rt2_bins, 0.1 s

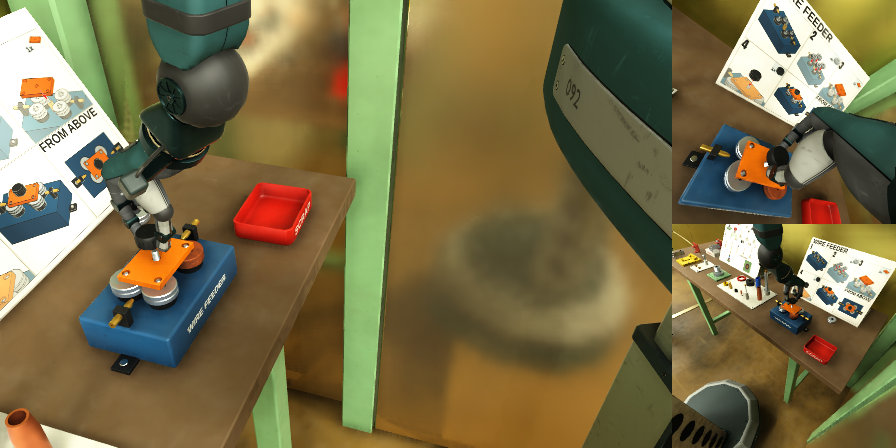R 440 -331 118, 0 0 -100, 73 -68 0, 15, tips 15 25 124, 16 65 125, 6 44 65. Base. Camera 294 201 523, -10 -79 -61, -99 13 0

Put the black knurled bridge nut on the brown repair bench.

0 128 128 128 128 128 128 254 127 126 128 128 130 128 128 129 128 128 128 128
